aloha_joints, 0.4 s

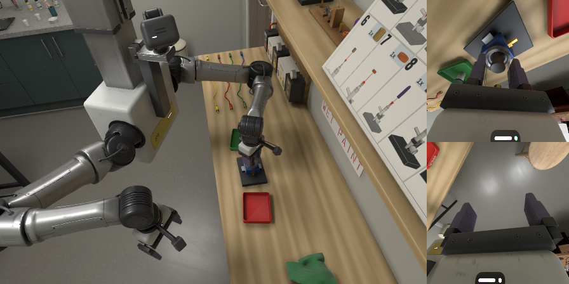R joints 39 116 -29 135 -67 76 41, 288 -430 241, 13 9 -99, -19 -98 -11, 94. L joints 81 20 -85 110 -98 95 64, 434 7 90, 0 0 -100, -42 -91 0, 44. Torso joints 369. Base. Camera 579 -699 978, -26 62 -74, 95 29 -9
[1.407, 0.345, -1.484, 1.917, -1.708, 1.652, 1.121, 0.47, 0.682, 2.018, -0.512, 2.358, -1.165, 1.322, 0.710, 1.00, 0.369, 0.000, 0.000, 0.000]

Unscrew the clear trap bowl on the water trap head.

[1.382, 0.347, -1.452, 1.918, -1.716, 1.677, 2.001, 0.37, 0.682, 2.017, -0.516, 2.360, -1.169, 1.318, 0.711, 1.00, 0.370, 0.000, 0.000, 0.000]
